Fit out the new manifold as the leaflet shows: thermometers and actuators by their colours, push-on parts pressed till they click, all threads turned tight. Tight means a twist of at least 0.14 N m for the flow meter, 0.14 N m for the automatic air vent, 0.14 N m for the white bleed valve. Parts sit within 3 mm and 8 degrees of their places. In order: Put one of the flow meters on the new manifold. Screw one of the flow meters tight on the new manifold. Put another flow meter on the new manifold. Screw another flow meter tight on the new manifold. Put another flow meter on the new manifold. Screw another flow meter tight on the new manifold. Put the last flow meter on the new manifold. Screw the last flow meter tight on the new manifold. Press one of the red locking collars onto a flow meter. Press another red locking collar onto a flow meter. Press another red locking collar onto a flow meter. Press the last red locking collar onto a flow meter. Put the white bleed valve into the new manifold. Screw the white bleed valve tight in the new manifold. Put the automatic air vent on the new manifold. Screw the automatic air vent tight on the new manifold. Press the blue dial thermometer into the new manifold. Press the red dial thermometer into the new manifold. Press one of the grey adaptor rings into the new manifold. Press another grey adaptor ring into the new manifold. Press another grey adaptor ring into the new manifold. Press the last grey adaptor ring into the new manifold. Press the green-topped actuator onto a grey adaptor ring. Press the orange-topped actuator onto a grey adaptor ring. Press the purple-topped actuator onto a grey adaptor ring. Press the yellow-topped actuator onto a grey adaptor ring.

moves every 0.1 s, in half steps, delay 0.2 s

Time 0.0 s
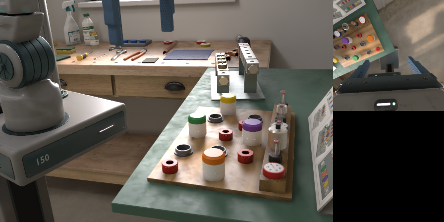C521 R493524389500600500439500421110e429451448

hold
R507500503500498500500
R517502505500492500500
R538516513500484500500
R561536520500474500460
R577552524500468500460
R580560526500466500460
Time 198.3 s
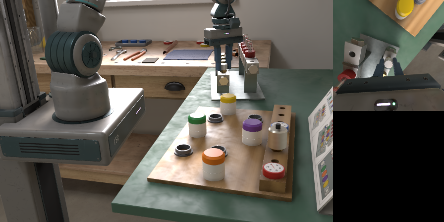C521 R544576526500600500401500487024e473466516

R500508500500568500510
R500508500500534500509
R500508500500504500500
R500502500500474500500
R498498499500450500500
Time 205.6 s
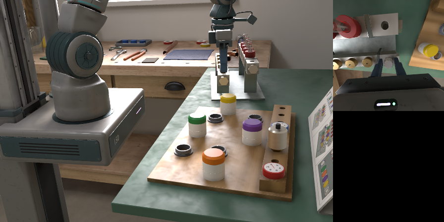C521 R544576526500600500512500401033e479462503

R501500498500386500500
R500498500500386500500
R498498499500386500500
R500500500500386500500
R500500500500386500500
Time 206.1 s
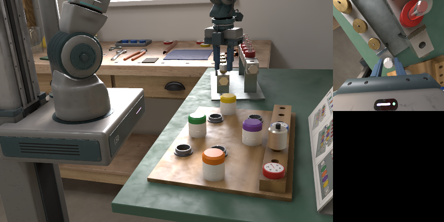C521 R544576526500600500591500458033e482462497

R500500500498388499500e509500484
R500498500498408499500
R500500500500434500500
R501500498500464500500
hold
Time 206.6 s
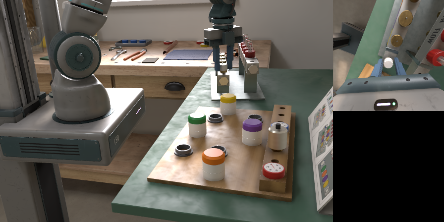C521 R544576526500600500591500542033e484462492

R497500501500498500500
R500500500500500500488
hold
hold
hold
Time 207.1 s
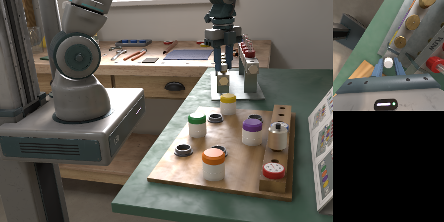C521 R544576526500600499588500548025e485462492

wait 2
R500500500500524500500
R500500500500550500500
R500500500500580500500
R500500500500602500500
R500500500502614501500
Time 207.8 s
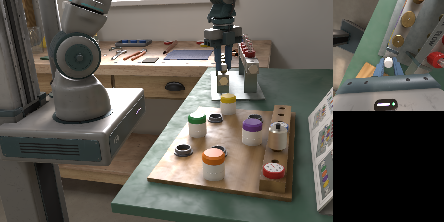C521 R544576526500600499597500526025e484462493

R500500500502614501500e487500527
R500500500500614500500
R500500500500616500500
R500500500500616500500
R500500500500616500500
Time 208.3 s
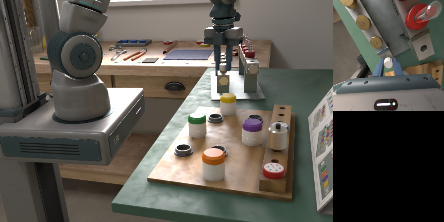C521 R544576526500600499574499432025e480462500

R500500500500614500500
R500500500500614500500
R500500500500616500500e486506531
R500500500500616500500
R500500500500616500500
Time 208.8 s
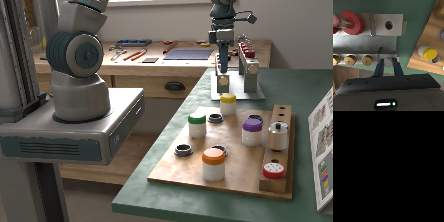C521 R544576526500600499479499402025e477463506

R500500500500616500500
R500502500500614500500
R500502500500614500500e483512536
R500502500500616500500
R500502500500612500500
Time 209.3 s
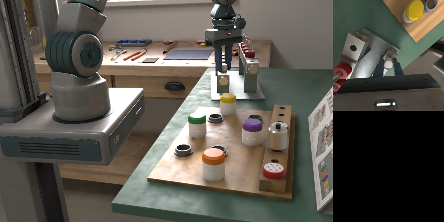C521 R544576526500600500405500468025e474465514

R500502500500592500500
R500502500500566500510
R500502500500532500508
R500502500500504500500
R500500500500474500500
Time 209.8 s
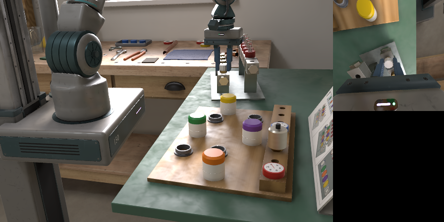C521 R544576526500600500411500545034e471468521

R500498500500450500500
R500498500500420500500
R501500498500398500500
R501500498500388500500
R500498500500386500500
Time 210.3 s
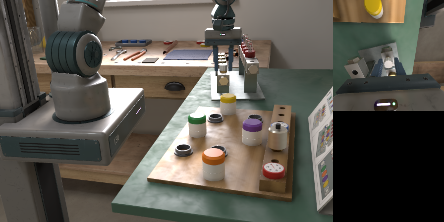C521 R544576526500600499400500505033e473466515

R500498500500386500500e511490472
R500500500500386500500
R498500499500386500500
R500498500500386500500
R500498500500386500500
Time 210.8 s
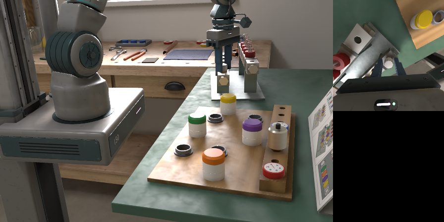C521 R544576526500600499444500417033e477463507

R500500500500386500500
R500500500500386500500
R499500497500386500500e510498480
R500500500500386500500
R500500500500386500500
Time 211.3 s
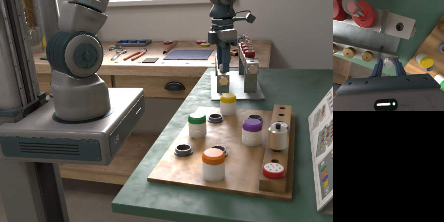C521 R544576526501600500542499409033e480462501

R500500500500386500500
R499500497500386500500
R500500500500386500500
R500500500498390499500
R500500500498410499500
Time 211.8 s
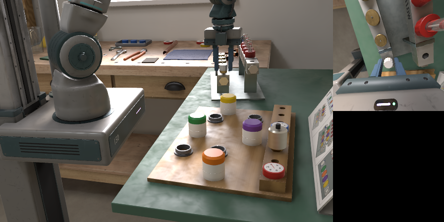C521 R544576526500600500599500488033e483462494

R500500500500434500500
R500498500500464500500
R500500500500486500500
hold
R500500500500500500489
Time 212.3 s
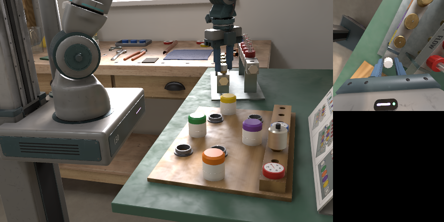C521 R544576526501600500588500547033e485462491

hold
hold
hold
R501500498500502500496
hold
hold
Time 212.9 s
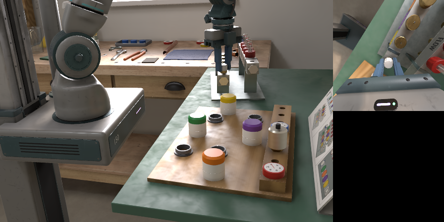C521 R544576526500600500588500548025e485462491

R500500500500522500500
R500500500500550500500e491500516
R500500500500580500500
R500500500500602500500
R500500500502612501500
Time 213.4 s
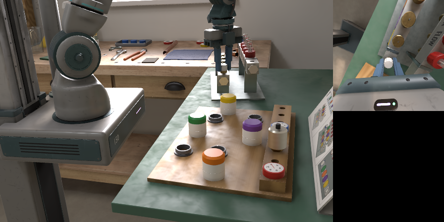C521 R544576526500600500597500526024e484462494

R500500500500614500500
R500500500500614500500
R500500500500616500500
R500500500500616500500e484502528
R500500500500616500500
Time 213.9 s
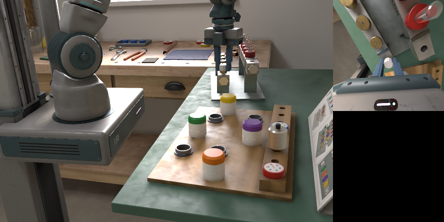C521 R544576526500600499574499432024e481462499

R500500500500616500500
R500500500501616498500
R500500500501614498500
R500500500500614500500e486506531
R500500500500616500500
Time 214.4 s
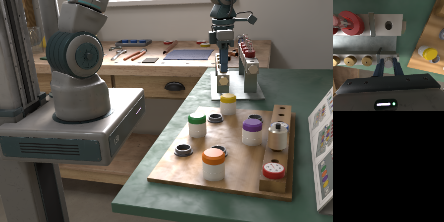C521 R544576526500600499479499402024e478463506

R500500500500616500500
R499500502500614500500
R499502502500614500500
R499502502500616500500e483514538
R499502502500612500500
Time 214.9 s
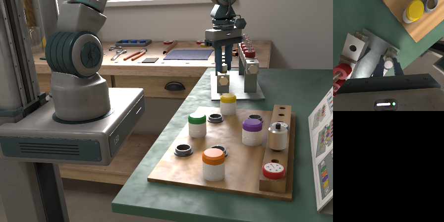C521 R544576526500600499405500468024e474465514

R499502502500592500500
R500502500500566500510
R500502500500532500508
R500500500500504500500
R500500500500474500500
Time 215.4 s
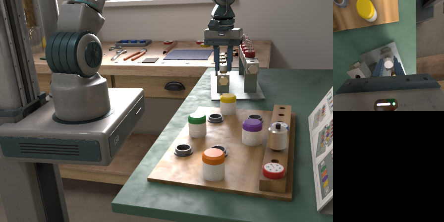C521 R544577526500600500411500545034e471468521

R500500500500450500500
R500500500500420500500
R501498498500398500500
R501498498500388500500
R500500500500386500500
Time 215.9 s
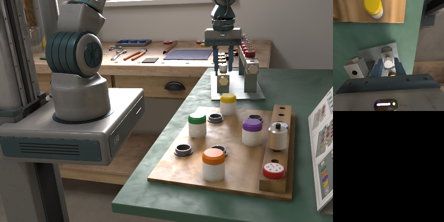C521 R544577526500600499400500505032e473466515

R500500500500386500500e511490472
R500498500500386500500
R498498499500386500500
R500500500502386501500
R501500498500386500500
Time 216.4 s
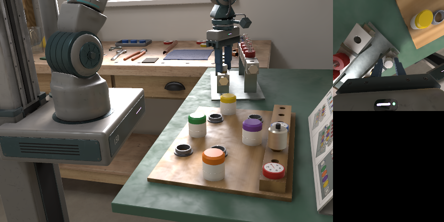C521 R544577527500600499444500417032e477463507

R500500500500386500500
R498500499500386500500
R500500500500386500500e510498480
R500500500500386500500
R500500500500386500500
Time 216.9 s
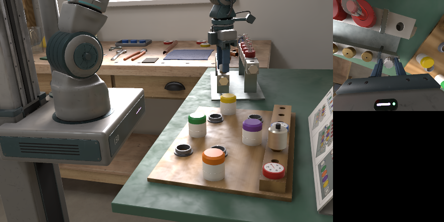C521 R544577526500600500542500409032e480462500

R501498498500386500500
R501498498500386500500
R500500500498386499500
R500500500498390499500
R500500500500410500500
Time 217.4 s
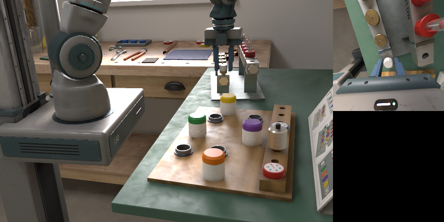C521 R544576526500600500599500488032e483462494

R500500500500434500500
R498500499500464500500
R498500499500486500500
hold
R500500500500500500489
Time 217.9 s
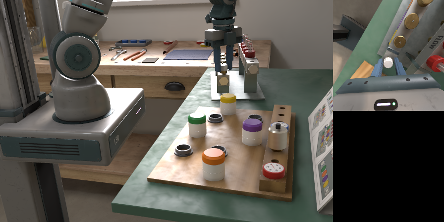C521 R544577526500600500588500547032e485462491

hold
hold
hold
R500500500500524500496
R500500500500550500500e493498517
R500500500500580500500
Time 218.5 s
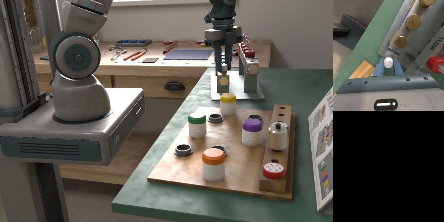C521 R544577526500600500588500547025e485462491

R500500500500602500500
R500500500502614501500
R500500500500616500500
R500500500500614500500
R500500500500614500500
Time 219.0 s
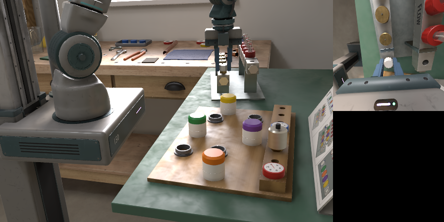C521 R544577526500600500594500467025e482462497

R500500500500616500500e484504528
R500500500500616500500
R500500500500616500500
R500500500500616500500
R500502500500614500500
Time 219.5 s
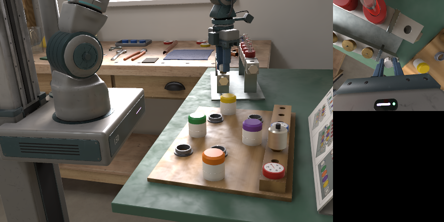C521 R544577526500600499520499402025e479463503

R500502500501614498500e486506531
R500502500500616500500
R500502500500618500500
R500502500500618500504
R500502500500618500500
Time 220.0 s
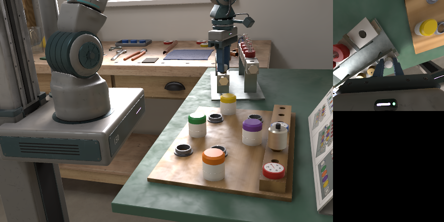C521 R544577526500600500427500432026e475464511

R500502500500618500500e484514539
R500502500500614500500
R500502500500594500500
R500502500500570500500
R499502497500540500500
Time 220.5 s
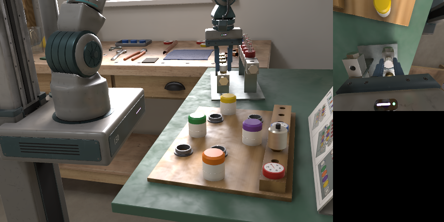C521 R544577526500600500403500525025e472467519

R499502497500518500500
hold
hold
hold
R500502500500500500512
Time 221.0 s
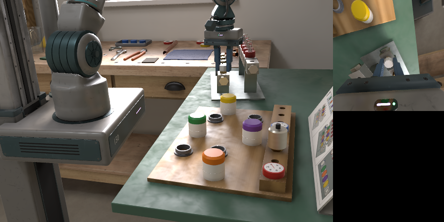C521 R544577526500600500412500548025e471468521

hold
hold
hold
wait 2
R498484499
R499468497
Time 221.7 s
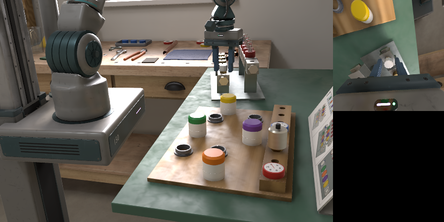C521 R544577526500600500412500548037e471468521

R500462489500496500500
R503468477500490500500
R508476447500474500500
R511486414500458500500
R513492387500444500500
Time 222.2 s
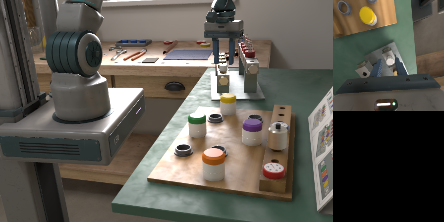C521 R544569521500600500408500540037e469464515

R514496374500436500512
R513498370500434500500
R514500368498434499500
R513502370498434499500e529496449
R515502370500434500500e532500452
